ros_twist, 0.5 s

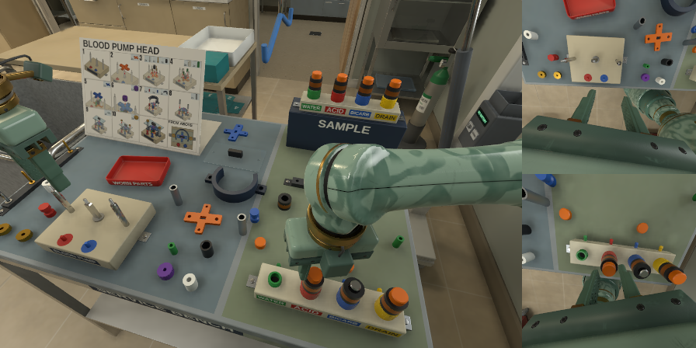R 336 -67 969, 0 0 -100, 19 -98 0, 34. L 399 366 1082, 0 0 -100, -35 -94 0, 47. Base. Head 5 45. Camera 151 7 1366, 70 6 -71, 9 -100 0

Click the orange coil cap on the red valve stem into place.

right_twist: {linear: {x: 0.000, y: 0.000, z: 0.001}, angular: {x: 0.00, y: 0.00, z: 0.00}}
right_gripper: {position: 0.013}
left_twist: {linear: {x: 0.000, y: 0.000, z: 0.000}, angular: {x: 0.00, y: 0.00, z: 0.00}}
left_gripper: {position: 0.047}
cmd_vel: {linear: {x: 0.000, y: 0.000}, angular: {z: 0.000}}
head: {pan: 0.00, tilt: 0.00}
